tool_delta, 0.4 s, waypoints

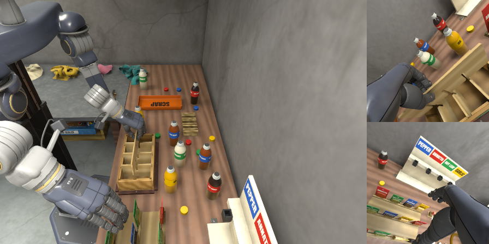R -173 484 240, 0 100 0, 99 0 -14, 96, tips 15 -12 123, 21 106 124, 4 106 125, -13 107 122, -28 104 102. L -175 661 650, 0 99 14, -100 0 4, 0, tips 16 -39 125, 22 -55 126, 4 -54 125, -13 -53 122, -28 -51 109. Base. Camera 834, 2 66 75, 100 -4 0

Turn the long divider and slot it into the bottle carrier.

R500500500500500500500 L504502541502503497499t499487495i499507497m500501499r500502499l500499500
